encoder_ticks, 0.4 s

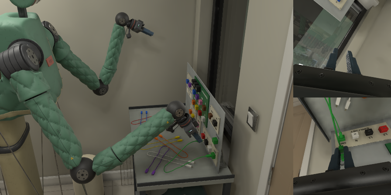R joints 22 16 -10 103 14 -87 12, 861 -287 182, 57 1 -82, -1 100 0, 11. L joints 29 20 14 133 24 -102 27, 713 423 541, 88 2 -48, -20 92 -34, 24. Torso joints 914. Base. Camera 501 -1434 983, 8 90 -44, 99 -10 -2
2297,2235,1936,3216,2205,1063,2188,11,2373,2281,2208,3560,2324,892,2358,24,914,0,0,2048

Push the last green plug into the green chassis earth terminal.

2327,2228,1929,3164,2202,1088,2180,0,2373,2282,2209,3564,2325,890,2359,24,914,0,0,2048
